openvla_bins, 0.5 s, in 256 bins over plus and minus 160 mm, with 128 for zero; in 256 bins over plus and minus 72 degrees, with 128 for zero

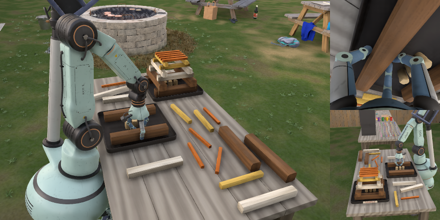R -120 102 1242, -2 85 52, -33 -49 80, 41, tips 0 -42 147, 11 19 141, -12 19 141. Base. Camera 763, 2 -86 -52

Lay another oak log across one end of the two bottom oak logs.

128 128 128 128 128 128 137 128 125 128 149 132 132 108 133 132 128 128 128
